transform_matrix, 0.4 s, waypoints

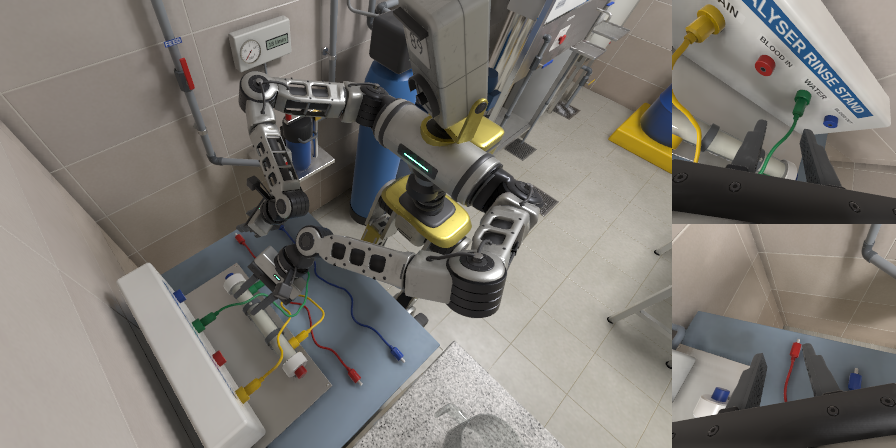R 464 -242 156, 33 -63 -70, -89 -46 0, 42. L 590 -17 216, 73 -21 -65, 18 -86 47, 40. Base. Camera 653 303 911, -40 -42 -82, -76 65 4
right matrix: 0.319 -0.890 0.327 0.464 -0.624 -0.457 -0.634 -0.242 0.714 -0.002 -0.701 0.156; gripper: 0.042
left matrix: 0.662 0.176 0.728 0.590 0.460 -0.863 -0.209 -0.017 0.592 0.473 -0.653 0.216; gripper: 0.040
base: 0.000 0.000 0.000

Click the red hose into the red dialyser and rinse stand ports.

right matrix: 0.168 -0.970 0.173 0.473 -0.680 -0.241 -0.692 -0.264 0.714 -0.001 -0.701 0.127; gripper: 0.045
left matrix: 0.562 0.452 0.692 0.560 0.587 -0.808 0.051 0.032 0.583 0.378 -0.720 0.206
